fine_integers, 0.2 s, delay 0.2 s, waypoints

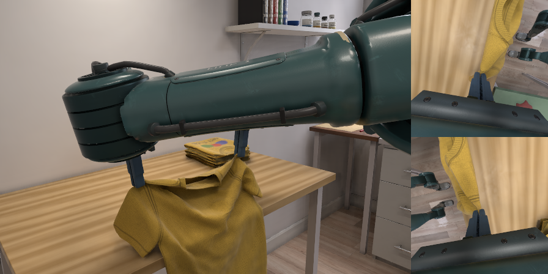R 561 -63 938, 1 14 -99, 100 1 1, 2. L 564 249 940, 1 -13 -99, -100 0 -1, 2. Base. Camera -18 562 1186, 73 -64 -23, -66 -75 -2
56087,-6344,93804,-21397,-21624,-1590,230,56434,24938,94030,21616,-21568,1594,217,0,0,0

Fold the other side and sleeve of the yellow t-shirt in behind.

56092,-6366,93808,-21396,-21623,-1584,338,56362,24930,94052,21616,-21565,1587,358,2721,0,-1
